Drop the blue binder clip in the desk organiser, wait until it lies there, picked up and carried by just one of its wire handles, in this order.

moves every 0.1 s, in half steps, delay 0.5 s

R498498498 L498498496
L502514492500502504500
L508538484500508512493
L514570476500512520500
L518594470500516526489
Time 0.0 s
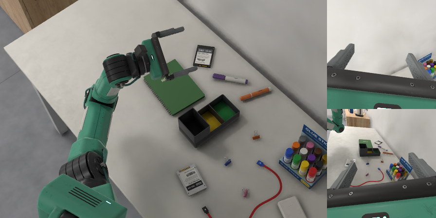C559 R565851365473515595588465531110e527911280 L493819492594507534528543414110e413899501

L520608464500520530500
L520612462498520532490
L520612464498520532500
L520612464500520532489
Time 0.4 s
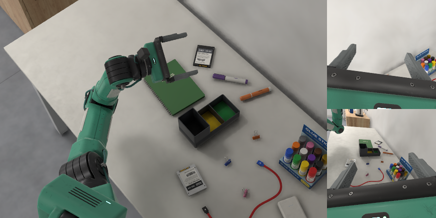C559 R565851365473515595588465531110e527911280 L495825490594512530522545413103e412901500

L518612466500520532500
L518612466498520532490
L516612466498520532500
L516610466498520532490
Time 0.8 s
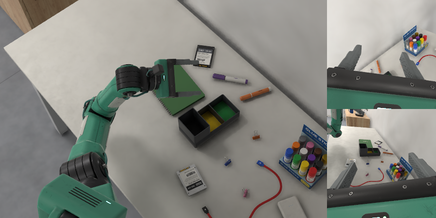C559 R565851365473515595588465531110e527911280 L500852482592536516497547412082e407912493

L516610466500520532500e490506494
L514610468500520530489
L514610468498520530500
L512610468498520532500
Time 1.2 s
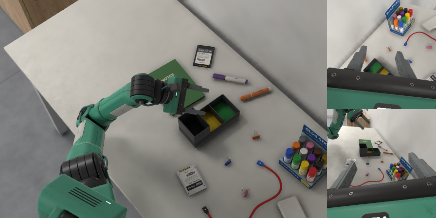C559 R565851365473515595588465531110e527911280 L504873476584554504476544413061e403916490

L512600472500518530500e516498506
L510586476500516526500e522504502
L506568480498512520500
L504550484498508514497
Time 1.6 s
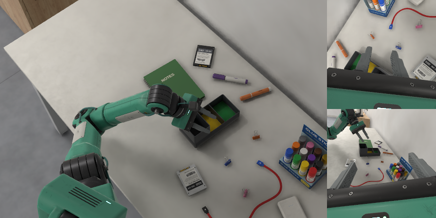C559 R565851365473515595588465531110e527911280 L507898469569572493454536419040e399918488

L502528490500506508497
hold
hold
L498498498
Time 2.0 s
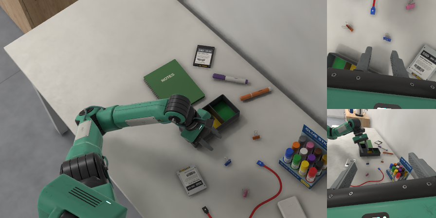C559 R565851365473515595588465531110e527911280 L510919463551585485438524426040e402917488

hold
hold
hold
hold
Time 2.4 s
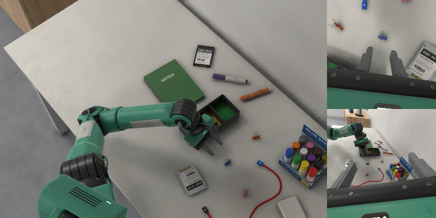C559 R565851365473515595588465531110e527911280 L511925462546587483434521428037e403918488

L498496498
L498496496
L498496496
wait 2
L514518496500502500494
L532538492500502500489
L536548490500502500500
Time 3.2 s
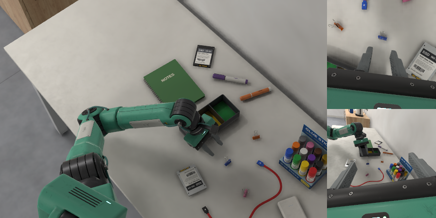C559 R565851365473515595588465531110e527911280 L511924461546587483434521428037e403918488

L530544490502502500500
L520534492e516520484
L512522494e510516486
Le506510492
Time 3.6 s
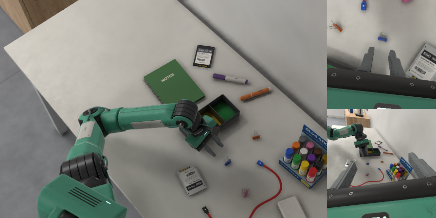C559 R565851365473515595588465531110e527911280 L513927461546587482433521428026e404918488

L500502498
hold
L500498500500500500483
hold
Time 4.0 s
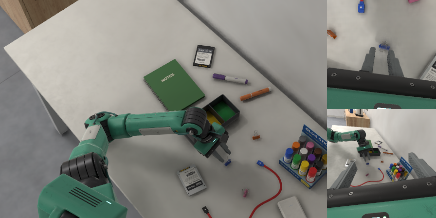C559 R565851365473515595588465531110e527911280 L519936459545587482432521429026e408922485

hold
hold
hold
L498498498500500500497
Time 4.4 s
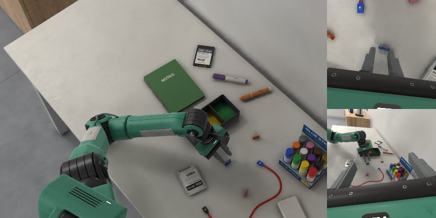C559 R565851365473515595588465531110e527911280 L519937459545587482432521429013e409924484

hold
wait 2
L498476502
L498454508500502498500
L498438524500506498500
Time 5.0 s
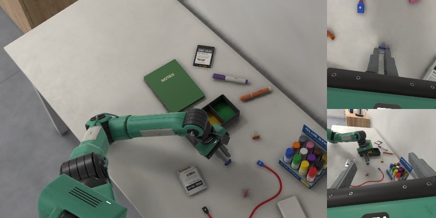C559 R565851365473515595588465531110e527911280 L519937459545587482432521429011e409924484

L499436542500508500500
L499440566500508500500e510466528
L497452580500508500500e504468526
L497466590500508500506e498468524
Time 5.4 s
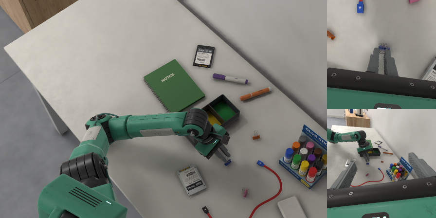C559 R565851365473515595588465531110e527911280 L519936459545587482432521429011e409923484

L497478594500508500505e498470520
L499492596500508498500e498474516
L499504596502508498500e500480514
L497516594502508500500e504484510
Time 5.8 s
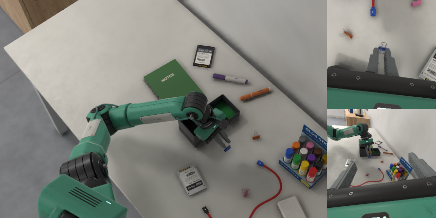C559 R565851365473515595588465531110e527911280 L519923468545587480429521433012e411916490

L497528586502506500500e506490506
L499540568500506500500
L499546546
L498544524502502500500
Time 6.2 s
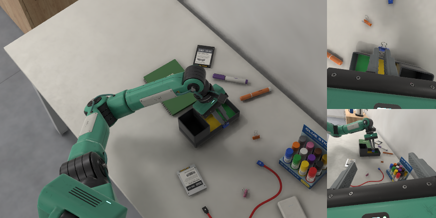C559 R565851365473515595588465531110e527911280 L519918488544587477425521437011e410910495

L498534508
R498498496 L498518502
hold
hold
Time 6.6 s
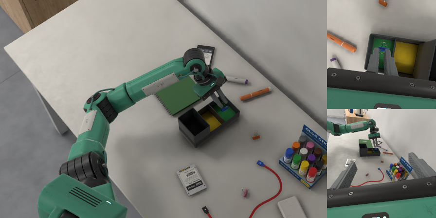C559 R565851366473515595588465531110e527911280 L519925507542587474422521441011e411907496

hold
L498496498500500500514
hold
hold
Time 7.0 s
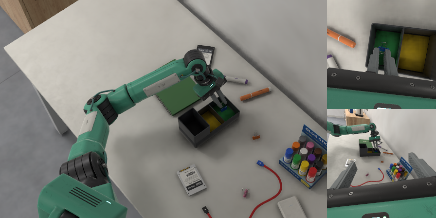C559 R565851365473515595588465531110e527911280 L519932511542587474421521442011e410909495

hold
L496486498
L492464500
L486438506500500500510e502482512
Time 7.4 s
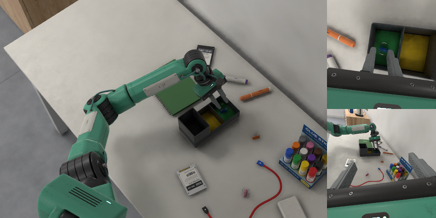C559 R565851365473515595588465531110e527911280 L519932511542587474421521442025e410909495

L476420510e498474516
L468416516500500500515e492466518
L462414520e486462518
L462424520500500500510e486466516
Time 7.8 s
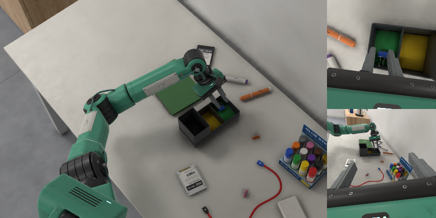C559 R565851365473515595588465531110e527911280 L519931511542587474421521442025e410908496

L464440516
L476462510
L488480504
hold
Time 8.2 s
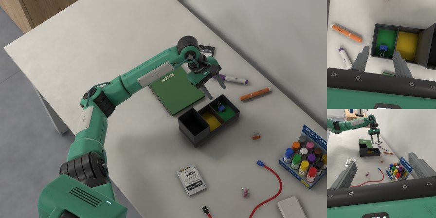C559 R565851365473515595588465531110e527911280 L514914514542587474421521442050e409903499

hold
hold
hold
hold
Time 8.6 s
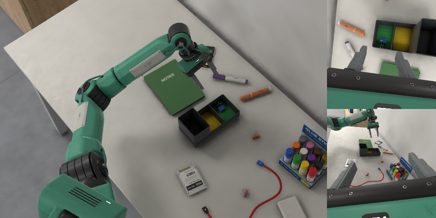C559 R565851365473515595588465531110e527911280 L507904518542587474421521442060e405896502

hold
hold
hold
hold
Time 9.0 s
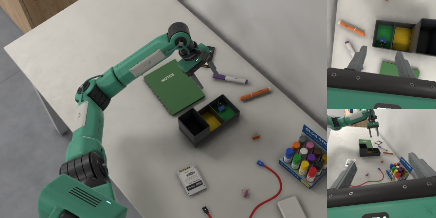C559 R565851365473515595588465531110e527911280 L507903518542587474421521442060e405896502

hold
hold
hold
hold
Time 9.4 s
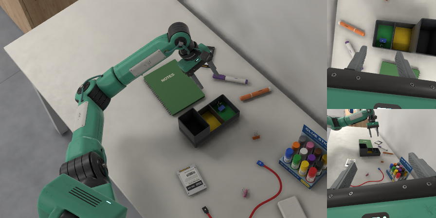C559 R565851365473515595588465531110e527911280 L507904518542587474421521442060e405896502

hold
hold
hold
hold
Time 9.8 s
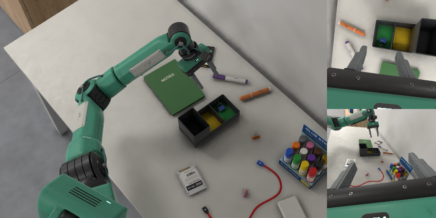C559 R565851365473515595588465531110e527911280 L507903518542587474421521442060e405896502

hold
hold
hold
hold
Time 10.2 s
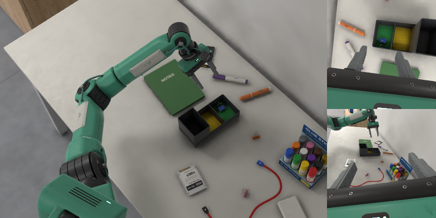C559 R565851365473515595588465531110e527911280 L507904518542587474421521442060e405896502

done
